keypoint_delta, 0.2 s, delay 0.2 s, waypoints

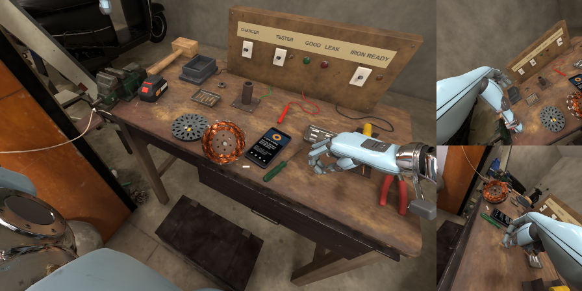R 263 411 274, 1 100 0, -62 0 79, 0, tips 16 87 124, 26 93 126, 6 94 127, -10 65 58, -22 62 51. L -149 91 435, 0 100 0, -50 0 -87, 108, tips 16 -23 126, 25 -155 127, 6 -155 127, -11 -156 122, -28 -156 103. Camera 1223, 0 76 65, 100 0 0

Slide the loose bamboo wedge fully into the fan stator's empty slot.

R501506432506501502491501498t503515492i498492497m499489496r500500500l500500500 L501500499499500502499499502
